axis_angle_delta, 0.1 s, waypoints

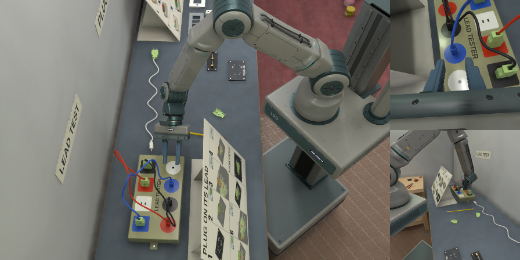R 547 -154 112, 48 56 -68, 70 -70 -8, 31. Base. Camera 844 381 1238, -32 -44 -84, -80 60 -1

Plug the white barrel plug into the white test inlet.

position: -0.2 -1.1 1.4; rotation: 0.46 0.61 -0.64 12.7
base: 0.0 0.0 0.0
